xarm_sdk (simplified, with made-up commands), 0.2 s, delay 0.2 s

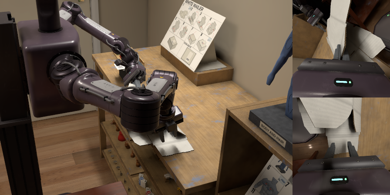R 409 -204 56, 23 24 -94, 97 0 24, 40. L 406 111 81, -14 -90 -41, -45 43 -78, 4. Base. Camera -90 -1219 829, 33 82 -48, 93 -37 1
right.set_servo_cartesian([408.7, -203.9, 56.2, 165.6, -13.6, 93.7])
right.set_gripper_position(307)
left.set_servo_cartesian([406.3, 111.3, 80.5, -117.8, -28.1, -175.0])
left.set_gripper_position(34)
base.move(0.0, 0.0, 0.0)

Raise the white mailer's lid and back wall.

right.set_servo_cartesian([409.8, -203.7, 55.7, 165.7, -13.6, 93.7])
left.set_servo_cartesian([450.7, 112.9, 114.7, -116.6, -58.2, -170.2])
left.set_gripper_position(2)
